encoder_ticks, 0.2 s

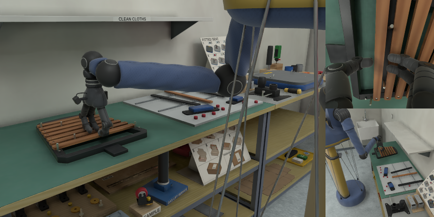R joints 9 12 -30 98 54 -108 5, 644 -158 794, 0 0 -100, 88 -48 0, 33, tips 0 -27 158, 15 28 160, -15 29 160. Torso joints 925. Base. Camera 82 763 1199, 30 -91 -28, -95 -32 0
2155,2184,1707,3168,2666,820,2100,33,0,-27,158,15,28,160,-15,29,160,925,0,0,2048

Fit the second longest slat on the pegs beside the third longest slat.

2164,2204,1693,3192,2668,790,2108,33,0,-27,158,15,27,160,-15,28,160,925,0,0,2048
